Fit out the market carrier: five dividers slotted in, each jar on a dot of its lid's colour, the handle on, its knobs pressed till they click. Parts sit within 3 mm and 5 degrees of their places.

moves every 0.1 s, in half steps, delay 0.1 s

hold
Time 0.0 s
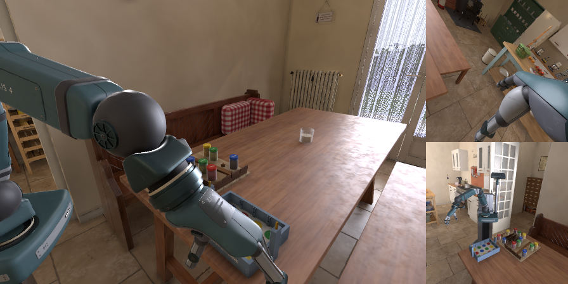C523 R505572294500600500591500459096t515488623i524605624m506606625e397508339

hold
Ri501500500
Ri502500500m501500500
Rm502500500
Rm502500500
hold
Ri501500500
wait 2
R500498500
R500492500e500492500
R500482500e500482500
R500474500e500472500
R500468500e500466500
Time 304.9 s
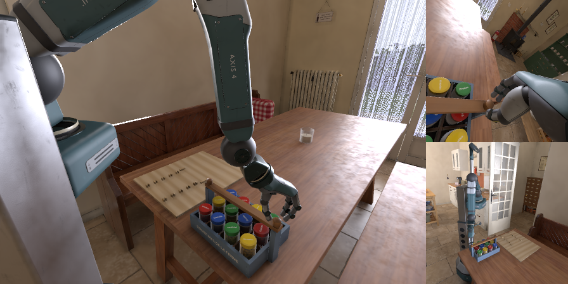C523 R541601357500600500599500512027t515526624i524568626m506568625e493463347

hold
hold
Rt501505500i500494500m500495500
hold
Ri500494500m500495500
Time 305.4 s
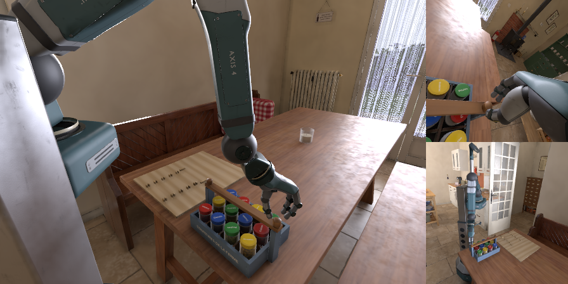C523 R541600357500600500599500512026t515526624i524567626m506567625e492462347

Rt500504500i500493500m500495500
Rt500504500i500494500m500495500
Rt500504500i500493500m500495500
Rt500504500i500493499m500495500
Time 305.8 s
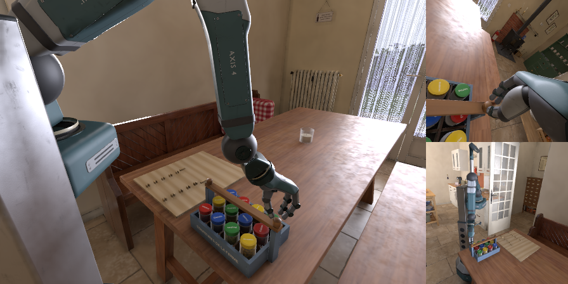C523 R541600357500600500599500512012t515532624i524558626m506561625e492462347

Rt500504500i500494499m500495500
Rt500504500m500495500
Rt500504500m500494500
Rt500504500
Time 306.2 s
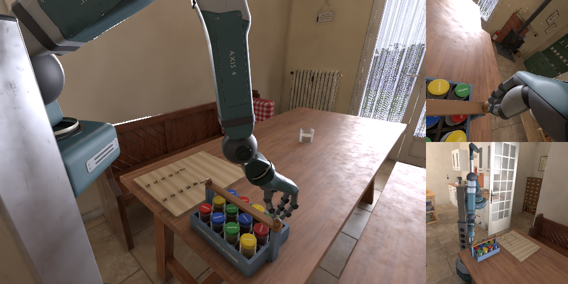C523 R541600357500600500599500512001t515537624i524551625m506555626e492462347

R500504500t500505500
R500508500t500502500
R500510500t500504498i499498499m500497498
R500510500t500509497i498495499m499495498
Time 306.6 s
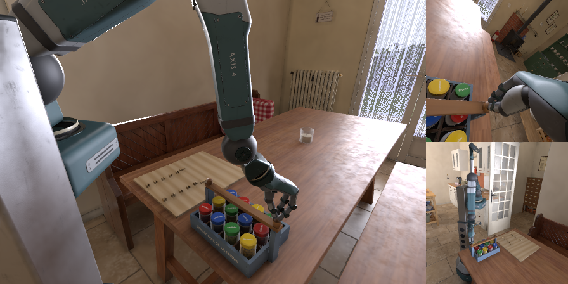C523 R541601357500600500599500512000t516540625i524551625m506551626e493462347

R500510500t501513495i498493498m499494496
R498510501t500505498i499497499m500498499
R497514499m500498500
R497516499t500505499i499497499m500498500
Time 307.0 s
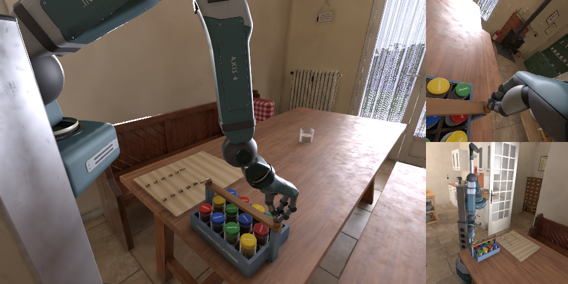C523 R541602357500600500599500512000t515542624i524550625m506548624e494464347

R497518499
R496522500
hold
hold
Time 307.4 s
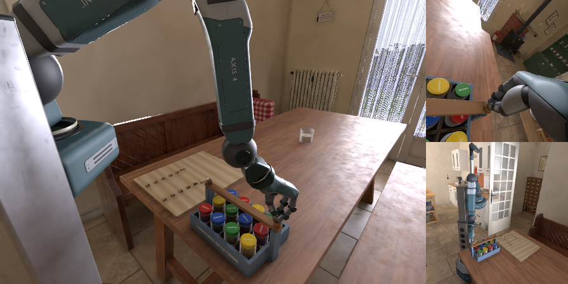C523 R542602357501600500599499512000t515541624i524550625m506548624e494464347

R497514499
R496500500
R496478500
R495452498i499498499m500500499
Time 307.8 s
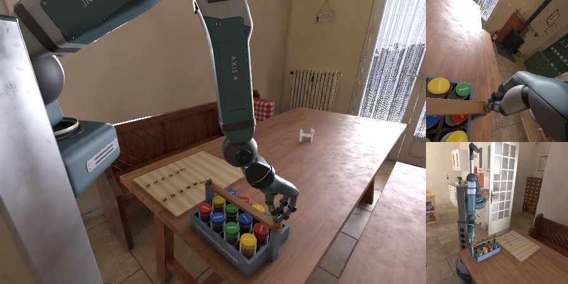C523 R541602357500600500599500512000t515541624i524550625m506549625e494464347

R479432497t500496500i501507501m501508501
R457426494t500480501i503521502m501521502
R438430491t500470500i502532501m501532501
R429440489t500472500i501528500m499524500
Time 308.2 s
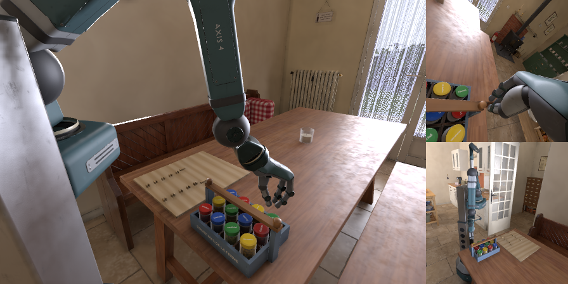C523 R535588356500600500599500512014t515532625i525561627m507562626e485452346

R431452490i498517498m499517499
R443462492
R462474494m500504499
R476484496
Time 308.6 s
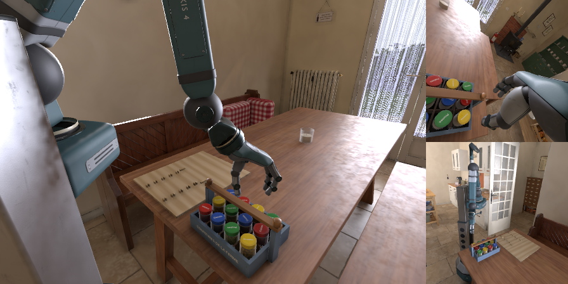C523 R522578354500600500599500512059t515510625i524584625m506584626e474441345

R488492499
hold
R500500500
hold
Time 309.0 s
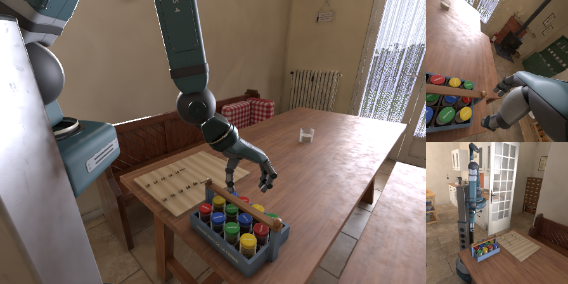C523 R520577354500600500599500512060t515509625i524584625m506584625e470439344

hold
hold
hold
hold
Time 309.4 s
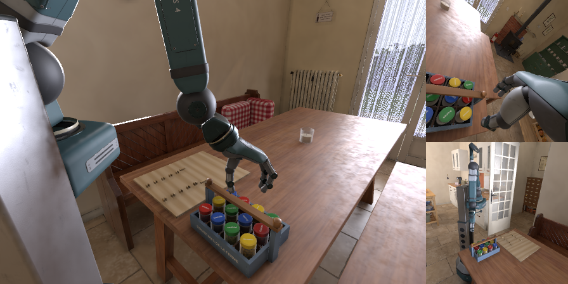C523 R520577354500600500599500512060t515509625i524584625m506584625e470439344

hold
hold
hold
hold
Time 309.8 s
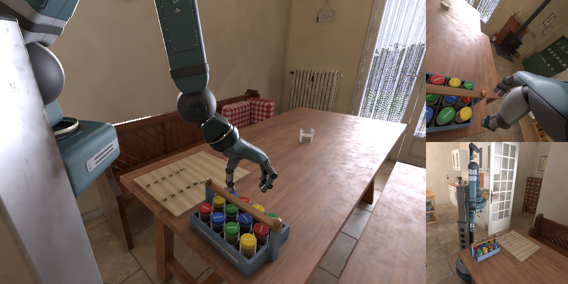C523 R520577354500600500599500512060t515509625i524584625m506584625e470439344

done
